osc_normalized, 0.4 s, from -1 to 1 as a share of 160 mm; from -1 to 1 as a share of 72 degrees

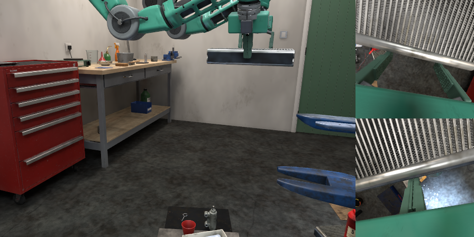R 352 -122 787, 1 30 -95, 100 -1 1, 0. L 350 129 802, 0 -29 -96, -100 0 0, 104. Base. Camera 452 -1038 830, -33 91 -26, 94 34 1

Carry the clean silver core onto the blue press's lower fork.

[0.001, -0.004, -0.264, 0.000, 0.000, 0.000, 1.00, 0.000, 0.002, -0.268, 0.000, 0.000, 0.000, -1.00, 0.000, 0.000, 0.000]
